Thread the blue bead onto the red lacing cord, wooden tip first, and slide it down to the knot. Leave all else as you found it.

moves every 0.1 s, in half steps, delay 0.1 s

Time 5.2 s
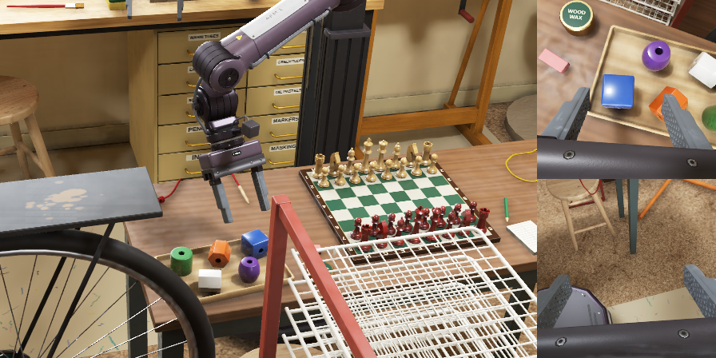C534 R445728762506568427401497489110e468671882 L506745585532582452417500444070e543651646

L514536503500498500500
L514538501
L512534497
L512528493
L510524494
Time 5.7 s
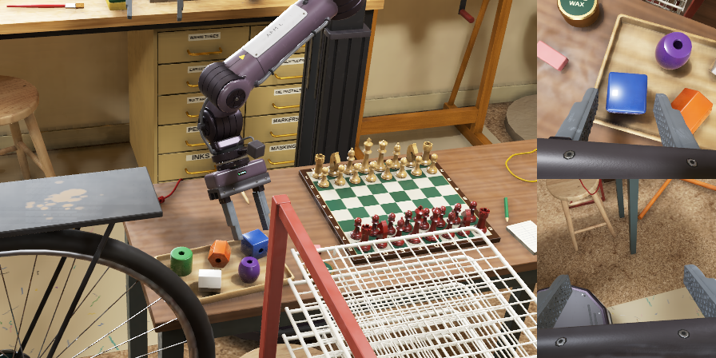C534 R445728761506568427401497489110e468671882 L509755585533582453418500443054e542656647

L510522494
L506512496
hold
L500496502498498500500
L500496502498498500460
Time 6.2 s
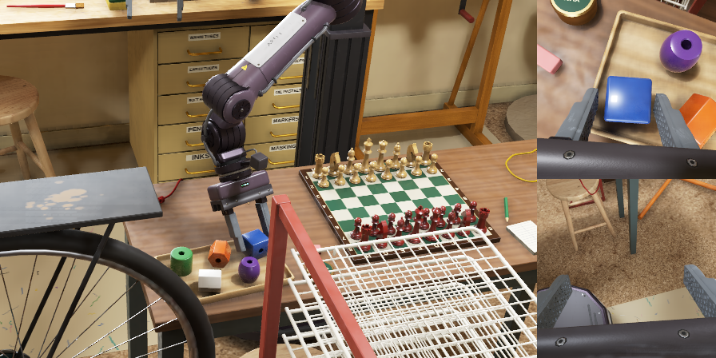C534 R445728761506568427401497489110e468671882 L510760583533582453418500443054e541658648

L502496502500500500460
L502498502500500500460
hold
L500498504500500500460
L502496504500500500490
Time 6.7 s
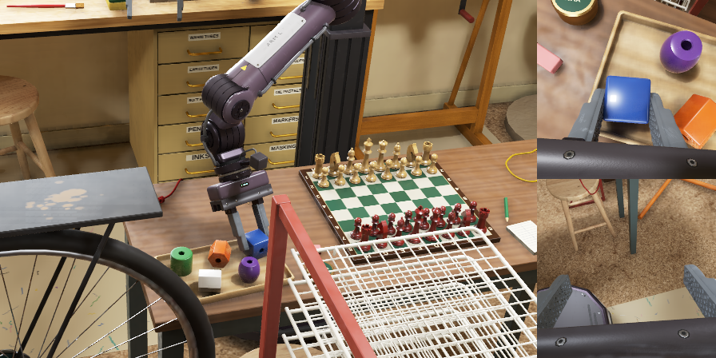C534 R445728761506568427401497489110e468671882 L510760583533582453418500443039e541659648

L502496502500500502490
L502496502500500500490
hold
L500498502
hold
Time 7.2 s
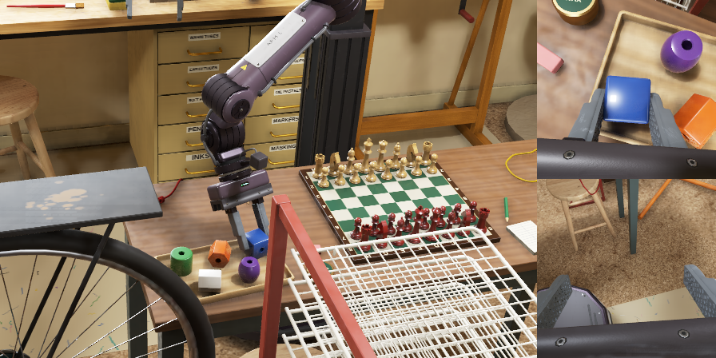C534 R445728761506568427401497489110e468671882 L510760583533582453418500443039e541658648

hold
hold
L502472504
L504450510500504502500
L512450535500516502500
L521466567500528500500
